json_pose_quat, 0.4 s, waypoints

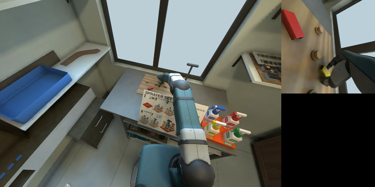R 823 108 24, 27 -34 -90, 78 63 0, 16, tips 16 25 124, 15 68 125, 6 43 67. Base. Camera 14 187 825, 60 11 -79, 19 -98 0
{"arm": {"position": [0.823, 0.108, 0.024], "rotation": [0.202, 0.420, 0.879, -0.097], "gripper": 0.016, "thumb": [0.016, 0.025, 0.124], "index": [0.015, 0.068, 0.125], "middle": [0.006, 0.043, 0.067]}, "base": [0.000, 0.000, 0.000]}

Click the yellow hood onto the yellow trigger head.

{"arm": {"position": [0.823, 0.108, 0.025], "rotation": [0.199, 0.423, 0.879, -0.096], "gripper": 0.009, "thumb": [0.015, 0.030, 0.124], "index": [0.015, 0.064, 0.125], "middle": [0.006, 0.043, 0.074]}}
